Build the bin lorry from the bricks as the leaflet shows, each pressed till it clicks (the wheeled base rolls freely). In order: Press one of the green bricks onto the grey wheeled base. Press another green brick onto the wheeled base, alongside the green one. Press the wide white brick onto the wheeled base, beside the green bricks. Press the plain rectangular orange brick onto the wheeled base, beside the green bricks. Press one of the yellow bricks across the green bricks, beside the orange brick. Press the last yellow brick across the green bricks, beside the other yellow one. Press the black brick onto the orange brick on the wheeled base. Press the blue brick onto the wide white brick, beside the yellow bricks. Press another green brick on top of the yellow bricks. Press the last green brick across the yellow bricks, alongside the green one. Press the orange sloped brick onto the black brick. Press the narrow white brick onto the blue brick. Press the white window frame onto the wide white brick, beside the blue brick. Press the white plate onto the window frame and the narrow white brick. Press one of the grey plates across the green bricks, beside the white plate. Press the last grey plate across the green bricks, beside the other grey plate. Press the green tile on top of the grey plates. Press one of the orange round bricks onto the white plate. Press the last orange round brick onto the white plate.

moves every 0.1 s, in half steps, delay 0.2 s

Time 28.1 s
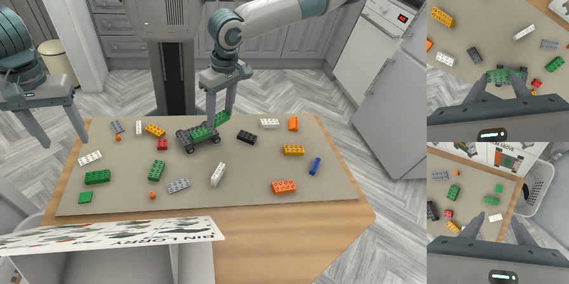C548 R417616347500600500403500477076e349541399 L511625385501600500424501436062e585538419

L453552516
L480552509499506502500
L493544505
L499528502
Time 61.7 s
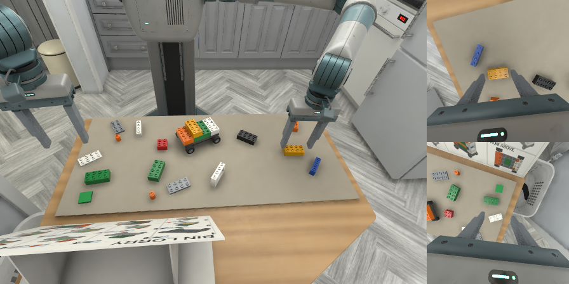C548 R417616347500600499403500477076e349541399 L577642373500600500400500498076e613552448

L499530502
L500516503500500500460
L500504503498500499460
L500498503498500499460
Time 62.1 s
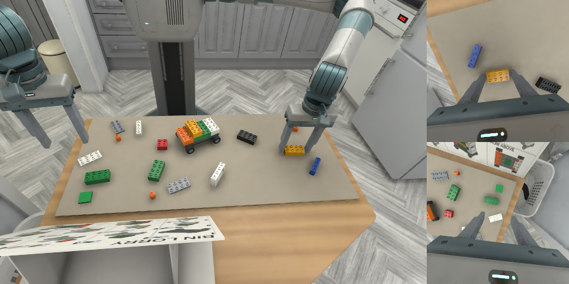C548 R417616347500600500403500477076e349541399 L577647373500600500400500498075e612555447

L499498502500500500490
L499496502500500500490
L493476502500502500490
L485448503500506500500
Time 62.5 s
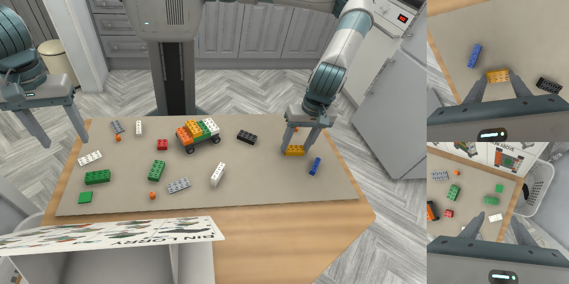C548 R417616347500600499403500477076e349541399 L577648373500600500400500498062e612555447

L457416509500516500500e492460494
L426396514500530500500
L390398521501544498500
L365410526501554498500
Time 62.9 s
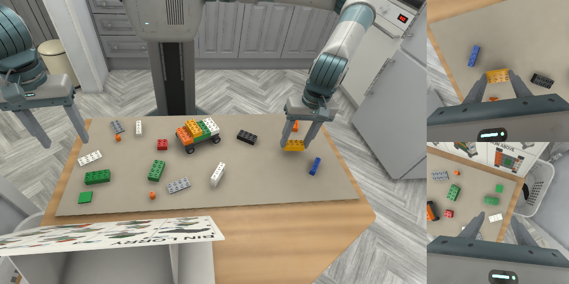C548 R417616347500600500403500477076e349541399 L574639374500600500400500503062e613552448

L347432529503562500500
L338448530502566501500e445462432
L334464532502568501500
L331474532502568501500
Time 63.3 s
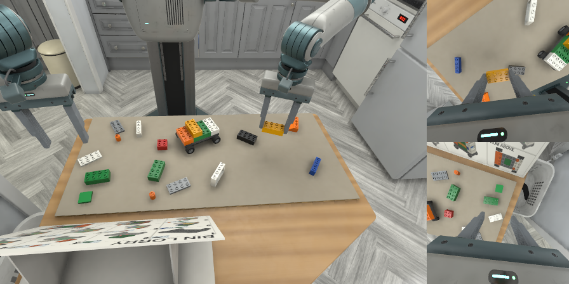C548 R417616347500600500403500477076e349541399 L552625378501600500406501533062e608545443

L330488534502568501500
L334500532502566501500e406486407
L348512528500562503500
L368520526500554503500
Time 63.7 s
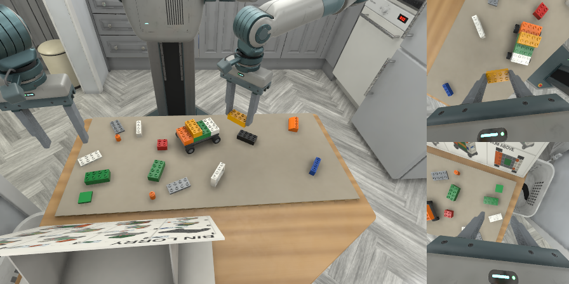C548 R417616347500600500403500477076e349541399 L525622383501600500425501566062e597539430

L401534520499540502500
L433544515499526502500
L464546509499514502500
L485542506
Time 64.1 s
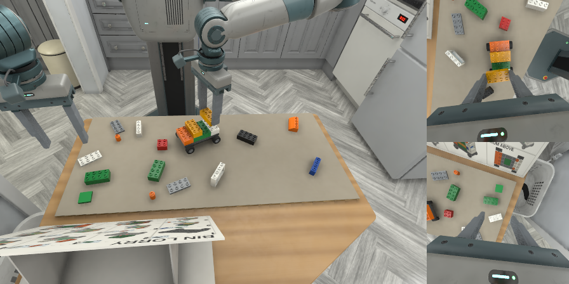C548 R417616347500600500403500477076e349541399 L504626386501600500447500585062e583539417

L496528502
hold
L502504501
L502500501
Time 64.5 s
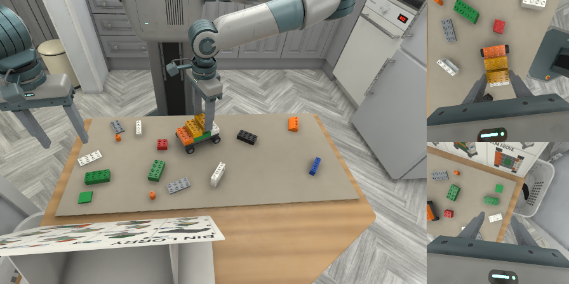C548 R417616347500600500403500477076e349541399 L501632387500600500451500587062e579543413

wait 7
L503498503
hold
hold
hold
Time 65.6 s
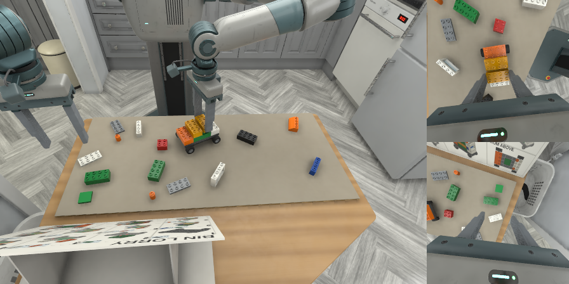C548 R417616347500600500403500477076e349541399 L501633387500600500451500587062e579544413

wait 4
L494502501
L491504498
hold
hold
L499502502
